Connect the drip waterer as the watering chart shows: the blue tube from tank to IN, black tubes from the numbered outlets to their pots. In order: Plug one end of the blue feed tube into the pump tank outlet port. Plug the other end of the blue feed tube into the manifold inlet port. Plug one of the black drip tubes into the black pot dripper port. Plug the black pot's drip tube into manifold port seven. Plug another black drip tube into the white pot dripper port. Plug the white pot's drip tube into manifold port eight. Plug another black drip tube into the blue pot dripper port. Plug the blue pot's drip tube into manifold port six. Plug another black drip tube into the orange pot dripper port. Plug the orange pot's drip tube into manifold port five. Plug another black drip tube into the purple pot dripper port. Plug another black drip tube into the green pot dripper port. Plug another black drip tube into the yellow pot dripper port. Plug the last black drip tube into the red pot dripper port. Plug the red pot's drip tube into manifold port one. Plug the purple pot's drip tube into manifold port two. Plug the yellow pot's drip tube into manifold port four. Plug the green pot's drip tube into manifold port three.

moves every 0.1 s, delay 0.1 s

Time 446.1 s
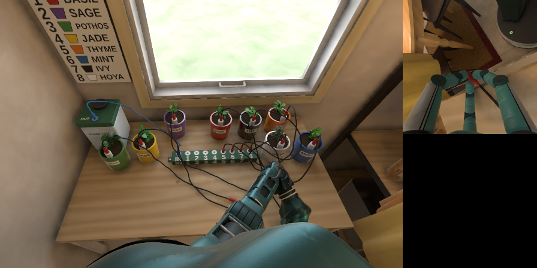C552 R589690287533579448471561574013t500487653i513508654m487508653e526631282 E460552

Rt500520487i471483477m528484478
Rt500521486i469482474m531482474
Rt500517488i464480467m536479467
Rt500515489i462479464m538479464
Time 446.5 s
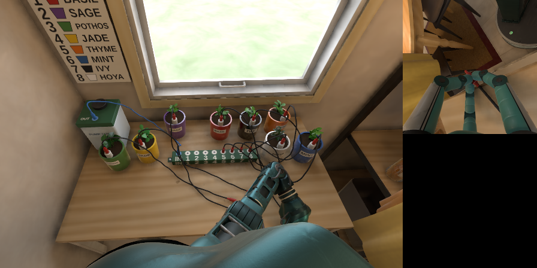C552 R589690287533579448470561574002t500498646i511506652m488507652e526631282 E460552

Rt500514489i465480466m535480467
hold
Ri465480467m534480468
Rt500513490
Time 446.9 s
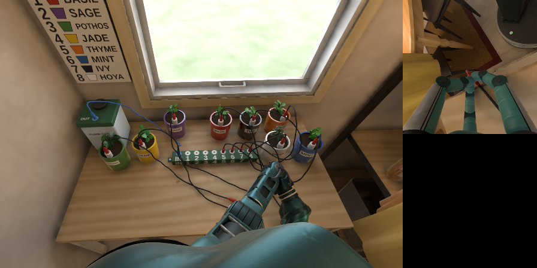C552 R589690287533579448470561574000t500502644i510506651m490506651e526631282 E460552

Rt500512490i466480468
R500500500m534481469
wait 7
Rt500510492i468482471m532482472
Rt500505496i474485479m526485480
Rt500499500i481489486m519489487
Rt500494503i488493492m512493493
Rt500489506i496498498m503498498
Rt500489506i498499499m502499499
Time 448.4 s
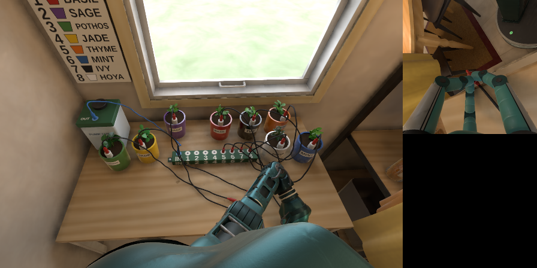C552 R589690287533579448470561574000t500499645i510506652m490506651e526631282 E460552

hold
Rt500507496i485491490m515491490
Rt500521487i471483477m528484477
Rt500527480i464479465m536479465
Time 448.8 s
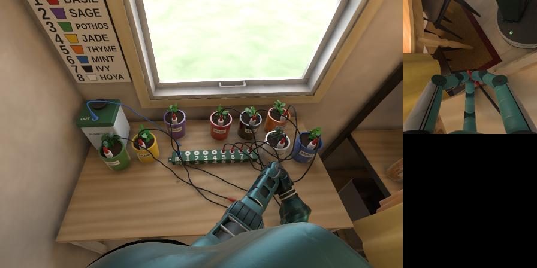C552 R589690287533579448470561574006t500491650i511506652m489506651e526631282 E460552

Rt500518486
Rt500508494i469482474m531482474
Rt500502498i475486481m525486481
R500499500t500497502i482489488m518490488
R500495500t500492505i489494494m510494494
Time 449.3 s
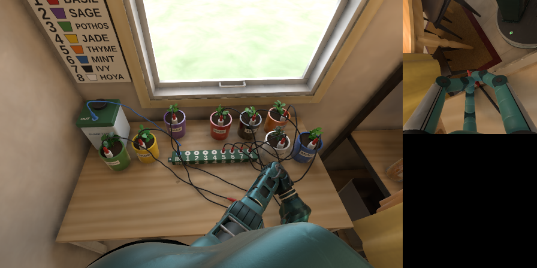C552 R589690287533579448470561574001t500502644i510506652m489506651e526631282 E460552

R500493500t500487507i498499499m502499499
hold
hold
Rt500505497i488493493m512493493
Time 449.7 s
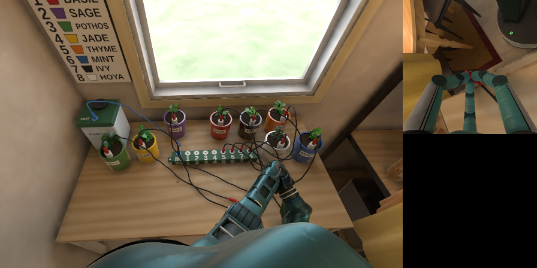C552 R589688287533579448470561574007t500490651i511506652m489506652e526632281 E460552

Rt500519488i474485479m526485480
Rt500528480i464479465m536479465
Rt500520485
Rt500509494i469482473m531482474
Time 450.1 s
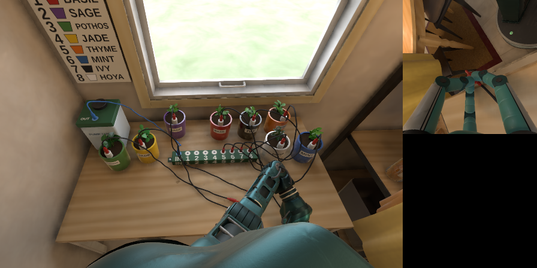C552 R589688287533579448470561574001t500503643i510506652m489506651e526632281 E460552

Rt500502498i475486481m525486481
Rt500497502i482489488m518490488
Rt500492505i489494494m510494494
Rt500487507i498499499m502499499
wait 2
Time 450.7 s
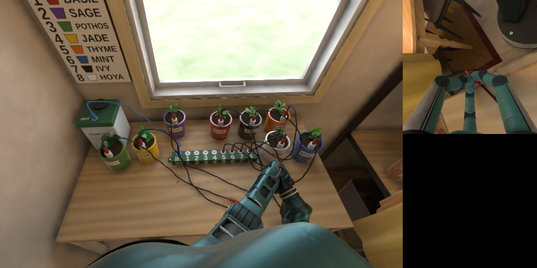C552 R589688287533579448470561574002t500497647i510506652m489506651e526632281 E460552

Rt500510494i482490488m518490488
Rt500523485i469482474m531482474
Rt500526480i464479464m536479465
Rt500515490i466480469m533481470
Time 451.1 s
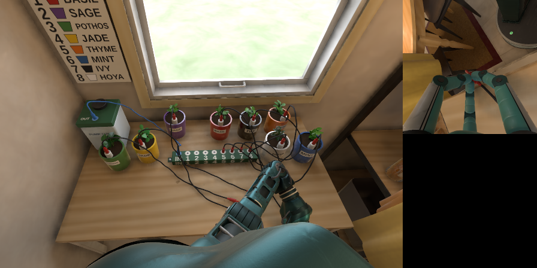C552 R589688287533579448470561574000t500499645i510506652m490506651e526632281 E460552

Rt500506496i472484477m528484477
Rt500500501i478487485m521488485
Rt500495503i486492491m514492491
Rt500489506i494496497m506496497
Rt500487507i498499499m502499499
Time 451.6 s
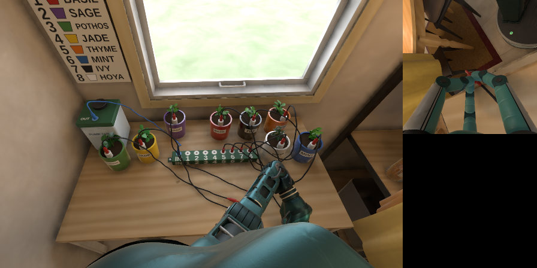C552 R589688287533579448470561574000t500501645i510506652m490506651e526632281 E460552

Rt500489506
hold
Rt500511493i482490488m518490488
Rt500523484i469482473m531482474
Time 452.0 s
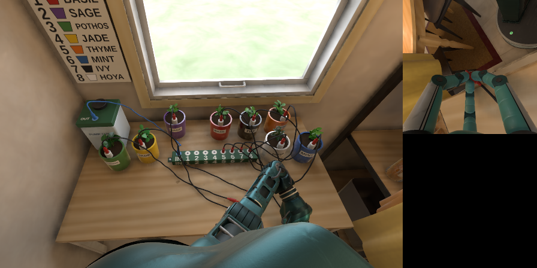C552 R589688287533579448470561574007t500489651i511506652m489506652e526632281 E460552

Rt500526480i464479464m536479465
Rt500515490i466480469m533481470
R500499500t500506497i472484477m528484478
R500497500t500500501i478487485m521488485
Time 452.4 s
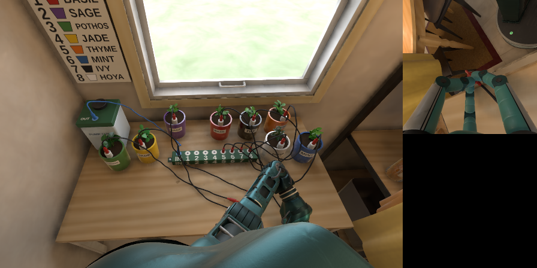C552 R589688287533579448470561574002t500503643i510506652m490506651e526632281 E460552

R499494501500499500500t500495503i486492491m514492491
R497495506498496500500t500489505i494496496m506496496
R494497511496493500500t500487507i498499499m502499499
R492499514495491500500t500489506
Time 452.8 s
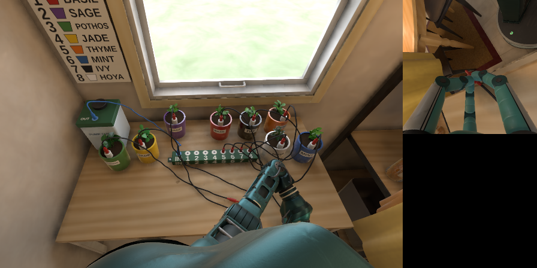C552 R588686288534578448469561572000t500500645i510506652m490506652e524632281 E460552

R492500515495490501500t500501500i490494494m510494494
R493500515495490501500t500517489i475486481m524486481
R493499514495491500500t500527480i464479465m535480466
R493499514496491500500t500521484m536479466
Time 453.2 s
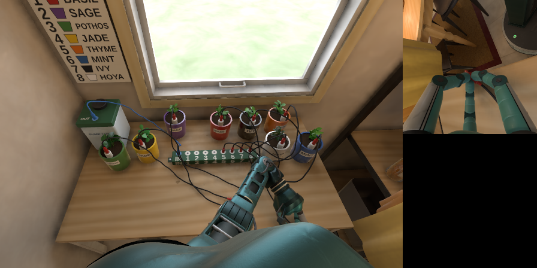C552 R586686294540575448459566563003t500495648i510506652m490506651e521633283 E460552

R493501513496492500500t500509494i469482473m531482474
R496504508497495500500t500502499i475485481m525486482
R499506503t500497502i482489488m518490488
R500507500t500492504i489494493m510494494
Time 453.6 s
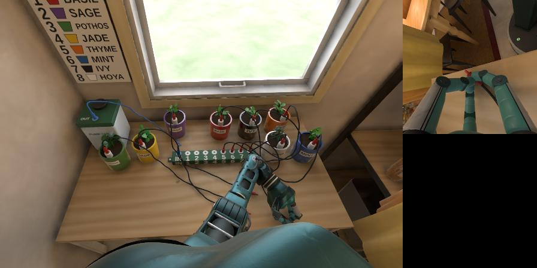C552 R583686299546572448453570554001t500502644i510506652m490506651e518632285 E460552

R500507500t500487507i498499499m502499499
R500507500
R500506500i498499499
Rt500504498i490494494m510494494
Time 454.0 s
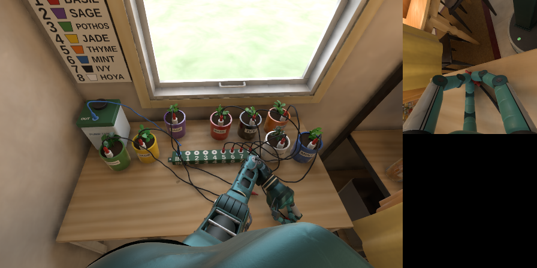C552 R584688299547571448453570554006t500491650i510506651m490506651e519631287 E460552

Rt500518489i475486482m524486482
Rt500527480i464479466m535480467
Rt500521484m536479466
Rt500510493i469482474m530482474
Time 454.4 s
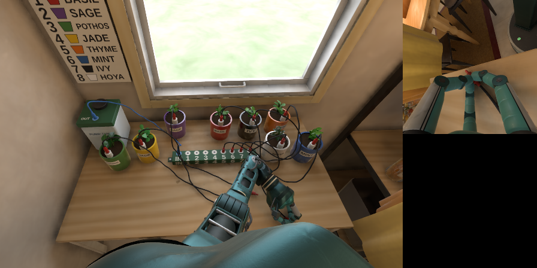C552 R584688299547571448453570554000t500501644i510506651m490506651e520631287 E460552

Rt500511492i467481470m533481470
hold
R500506500t500506496i472484478m527484478
Rt500501499i479488485m521488485
Rt500497502i483490490m516491490
Rt500495503i486492492m513492492
Rt500495503i489494494m511494494
